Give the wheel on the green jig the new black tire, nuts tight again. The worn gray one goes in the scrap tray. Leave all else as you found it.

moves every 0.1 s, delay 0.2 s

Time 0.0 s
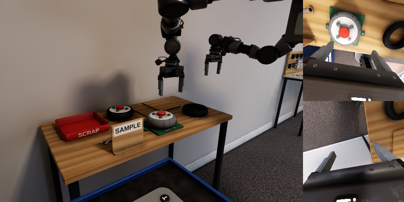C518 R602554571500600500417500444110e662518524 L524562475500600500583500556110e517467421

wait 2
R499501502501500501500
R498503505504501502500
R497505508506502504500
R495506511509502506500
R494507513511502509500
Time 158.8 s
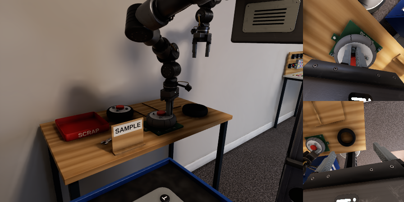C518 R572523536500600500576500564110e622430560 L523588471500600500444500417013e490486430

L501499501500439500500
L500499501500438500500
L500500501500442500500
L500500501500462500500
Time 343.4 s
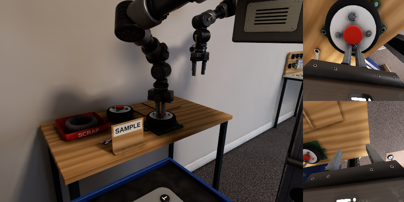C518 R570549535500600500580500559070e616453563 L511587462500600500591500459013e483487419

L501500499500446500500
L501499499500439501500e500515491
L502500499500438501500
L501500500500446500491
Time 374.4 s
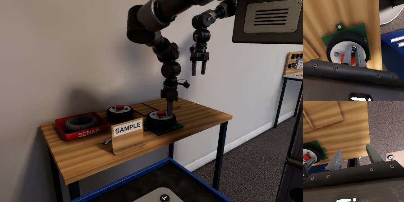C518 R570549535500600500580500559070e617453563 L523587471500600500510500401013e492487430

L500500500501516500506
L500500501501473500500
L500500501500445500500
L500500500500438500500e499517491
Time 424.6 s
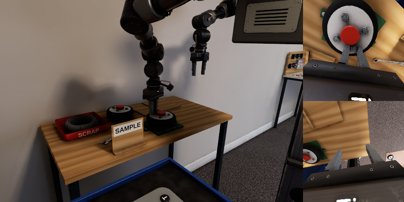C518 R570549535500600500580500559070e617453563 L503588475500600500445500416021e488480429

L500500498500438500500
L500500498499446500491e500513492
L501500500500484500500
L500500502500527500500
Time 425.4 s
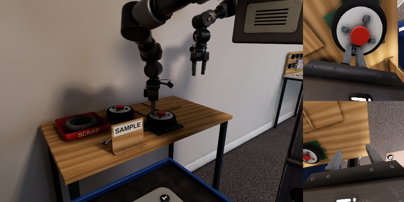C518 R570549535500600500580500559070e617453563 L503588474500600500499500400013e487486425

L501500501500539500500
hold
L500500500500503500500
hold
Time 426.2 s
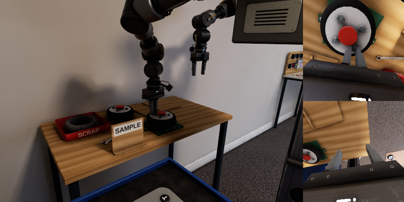C518 R570549535500600500580500559070e617453563 L503588474500600500432500427013e488480429

L499500498500439500500
L500500499500439500500
L501500498500446500491
L500500499500484500500
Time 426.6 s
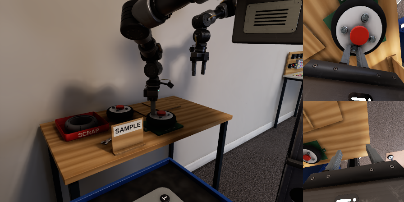C518 R570549535500600500580500559070e617453563 L503588474500600500502500400019e487485426

L500500500500527500500
L500500501500555500500e502484512
L500500502500562500500
L500500502500562500500
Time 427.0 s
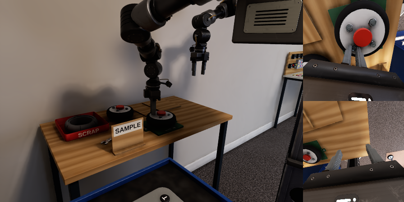C518 R570549535500600500580500559070e617453563 L503588474501600500510500401013e487488424

L500500501500554500506
L500500501500516500500
L500500500500474500500
L499500499500446500500e497513491
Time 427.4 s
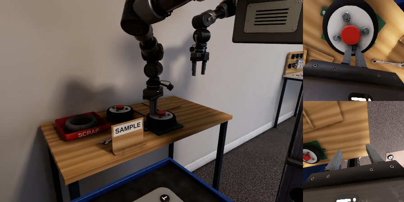C518 R570549535500600500580500559070e617453563 L503588474501600499444500417013e488481428

L499500497500439501500
L500499498500437501500
L501500498500446500491
L500500500500484500500
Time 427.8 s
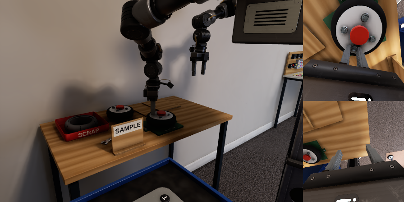C518 R570549535500600500580500559070e617453563 L503588474500600500502500400019e487485426

L500500501500527500500
L500500502500554500500e502483512
L500500502500562500500
L500500502500562500500
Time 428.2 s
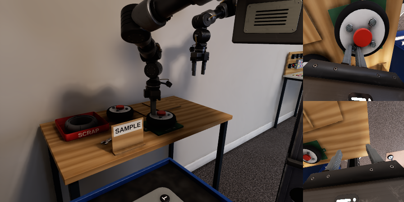C518 R570549535500600500580500559070e617453563 L503588474500600500510500401013e487488424

L500500501501554500506
L500500501501516500500
L499500500500473500500
L499500499500445500500
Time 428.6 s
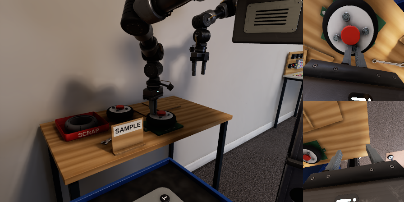C518 R570549535500600500580500559070e617453563 L503588474500600500439500421013e488481428

L499500498500438500500e498515490
L500500498500439500500
L500500498500446500491
L501500499500484500500
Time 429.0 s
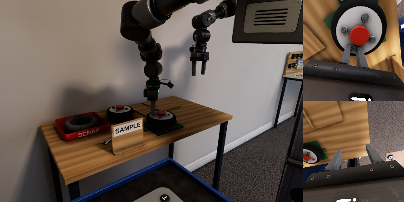C518 R570549535500600500580500559070e617453563 L503588474500600500502500400019e487486425

L500500501500527500500
L500500502500555500500
L500500502500561500500e502481512
L500500502500562501500
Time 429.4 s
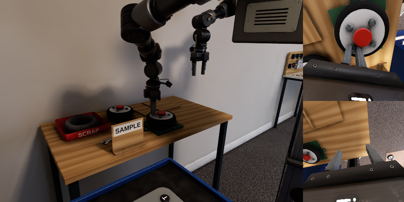C518 R570549535500600500580500559070e617453563 L503588474501600500510500400013e487488424

L500500501500554501510
L500500501500516500506
L499500500500473500500
L499500498500445500500
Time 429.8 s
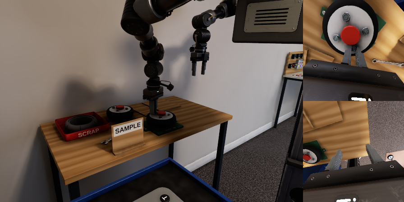C518 R570549535500600500580500559070e617453563 L503588474500600500439500421021e488481428

L499500497500439500500
L500500498500438500500e498515490
L500500499500445500491
L501500500500483500500
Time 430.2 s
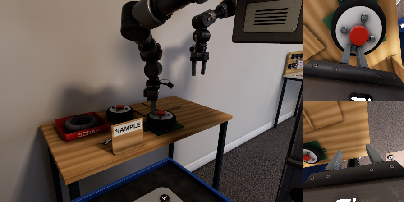C518 R570549535500600500580500559070e617453563 L503588474501600500502500400019e487486425

L500500502500526500500
L500500502500555500500
L501500502500562500500
L501500502501563500500e502481511
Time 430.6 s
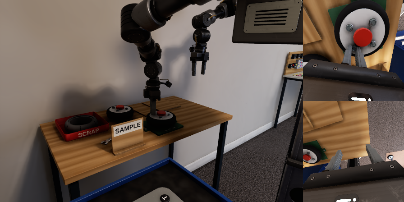C518 R570549535500600500580500559070e617453563 L503588474501600500510499401013e487488424

L501499501501558500500
L501499501501538500500
L500499500500517500500
hold
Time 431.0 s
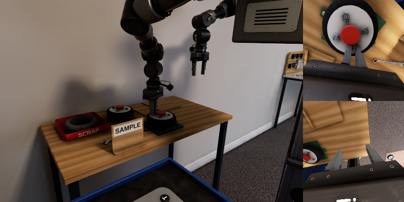C518 R570549535500600500580500559070e617453563 L503588474500600500442500418013e488481428

hold
hold
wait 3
L501498500
hold
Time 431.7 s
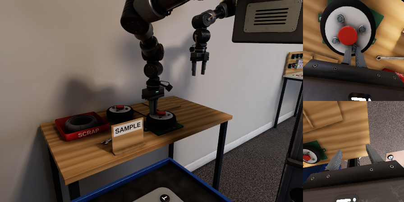C518 R570549535500600500580500559070e617453563 L503588475500600500431500428013e488480429

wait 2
L500499499500477500506
L500499499500454500500
L500499498500439500500
L499500498500439500500
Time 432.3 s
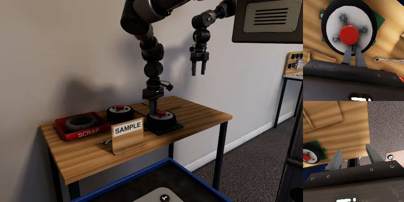C518 R570549535500600500580500559070e617453563 L503588474500600500445500417016e488481429

L500500498500439500500e499515492
L500500498500446500491
L501500499500484500500
L500500501500527500500
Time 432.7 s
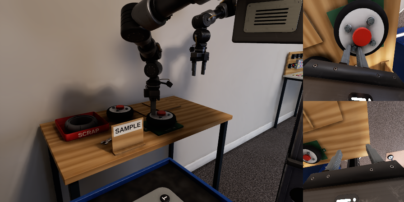C518 R570549535500600500580500559070e617453563 L503587474500600500513500401019e487487424

L500500501500555500500
L500500502500559500500
L500500501500546500500
L500500501500532500500e501488506
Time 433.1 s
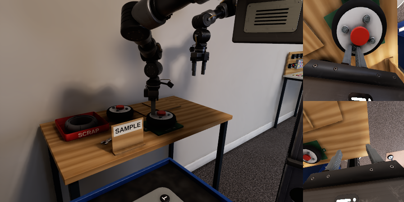C518 R570549535500600500580500559070e617453563 L503587474500600500489500401013e487486425

L500500501500523500500
L500500501500521500500
L500500500500520500500
L500500500501515500510
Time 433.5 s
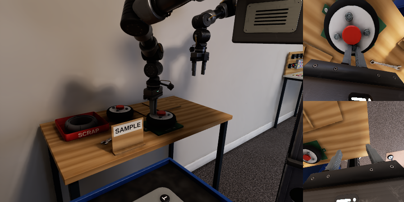C518 R570549535500600500580500559070e617453563 L503587474501600499448500415013e487482428

L500500500500490500506
L499500500500461500500
L499500499500443500500
L499500498500438501500
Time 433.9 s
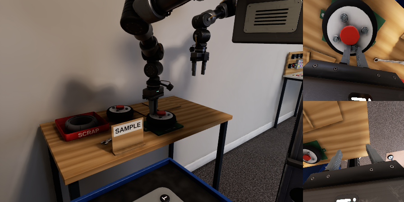C518 R570549535500600500580500559070e617453563 L504587475501600500445500417019e488481428

L500500498500438500500e499515491
L500500498500446500491
L500500499500483500500
L501500501500526500500
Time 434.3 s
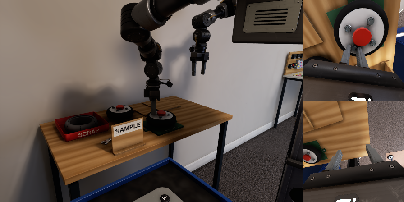C518 R570549535500600500580500559070e617453563 L503587474500600500522500402014e487487424

L501500502500555500500
L501500502500561500500
L501500502500562500500e503481513
L501500501500554500510
